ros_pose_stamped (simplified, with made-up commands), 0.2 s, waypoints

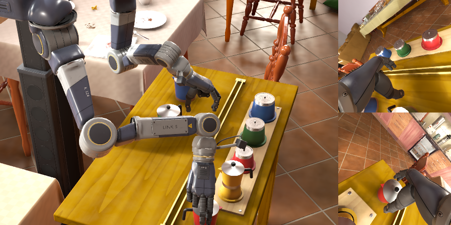R 549 -277 68, 0 0 -100, 27 -96 0, 89, tips 15 -6 125, 23 99 125, 6 99 126, -10 40 66, -21 39 59. L 404 119 114, 0 0 -100, -88 -48 0, 72, tips 15 -3 124, 24 -90 125, 6 -90 126, -10 -40 66, -22 -39 59. Base. Camera 825 -1300 1159, -29 76 -59, 93 36 0
right_pose: {position: {x: 0.5489, y: -0.2775, z: 0.0678}, orientation: {x: 0.991, y: 0.136, z: -0.002, w: 0.000}}
right_gripper: {position: 0.0893}
right_thumb: {thumb_x: 0.0149, thumb_y: -0.0056, thumb_z: 0.1246}
right_index: {index_x: 0.0234, index_y: 0.0985, index_z: 0.1254}
right_middle: {middle_x: 0.0065, middle_y: 0.0991, middle_z: 0.1257}
right_ring: {ring_x: -0.0097, ring_y: 0.0404, ring_z: 0.0658}
right_little: {little_x: -0.0210, little_y: 0.0393, little_z: 0.0591}
left_pose: {position: {x: 0.4044, y: 0.1189, z: 0.1141}, orientation: {x: 0.860, y: -0.511, z: -0.001, w: 0.000}}
left_gripper: {position: 0.0719}
left_thumb: {thumb_x: 0.0150, thumb_y: -0.0034, thumb_z: 0.1242}
left_index: {index_x: 0.0239, index_y: -0.0903, index_z: 0.1249}
left_middle: {middle_x: 0.0060, middle_y: -0.0903, middle_z: 0.1257}
left_ring: {ring_x: -0.0100, ring_y: -0.0401, ring_z: 0.0660}
left_little: {little_x: -0.0216, little_y: -0.0393, little_z: 0.0595}
base: {forward: 0.0000, left: 0.0000, turn_left: 0.000}

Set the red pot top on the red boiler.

right_pose: {position: {x: 0.5486, y: -0.2773, z: 0.0620}, orientation: {x: 0.991, y: 0.135, z: -0.001, w: 0.000}}
right_gripper: {position: 0.0892}
right_thumb: {thumb_x: 0.0150, thumb_y: -0.0050, thumb_z: 0.1246}
right_index: {index_x: 0.0234, index_y: 0.0985, index_z: 0.1255}
right_middle: {middle_x: 0.0065, middle_y: 0.0988, middle_z: 0.1257}
right_ring: {ring_x: -0.0098, ring_y: 0.0406, ring_z: 0.0653}
right_little: {little_x: -0.0216, little_y: 0.0393, little_z: 0.0586}
left_pose: {position: {x: 0.4042, y: 0.1190, z: 0.1142}, orientation: {x: 0.860, y: -0.511, z: -0.001, w: 0.000}}
left_gripper: {position: 0.0720}
left_thumb: {thumb_x: 0.0151, thumb_y: -0.0029, thumb_z: 0.1242}
left_index: {index_x: 0.0234, index_y: -0.0905, index_z: 0.1248}
left_middle: {middle_x: 0.0060, middle_y: -0.0902, middle_z: 0.1257}
left_ring: {ring_x: -0.0101, ring_y: -0.0401, ring_z: 0.0659}
left_little: {little_x: -0.0211, little_y: -0.0394, little_z: 0.0586}
base: {forward: 0.0001, left: 0.0000, turn_left: 0.000}
